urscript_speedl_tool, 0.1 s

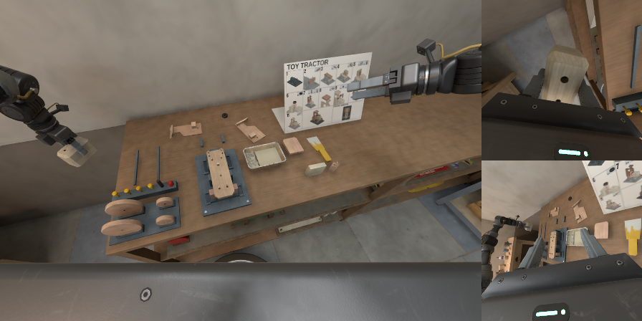R 316 289 435, -75 51 43, 66 61 44, 70. L -640 537 428, -1 100 0, 95 1 -32, 59. Base. Head 0 55. Camera 1412, 0 82 57, 100 0 0

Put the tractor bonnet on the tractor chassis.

speedl(in_tool([0.000, 0.000, 0.000, 0.00, 0.00, 0.00]), a=5) # right
rq_move(93) # right
speedl(in_tool([-0.019, 0.013, -0.031, 0.00, 0.00, 0.13]), a=5) # left
rq_move(146) # left
set_base([0.000, 0.000, 0.00])
set_head([0.00, 0.00])
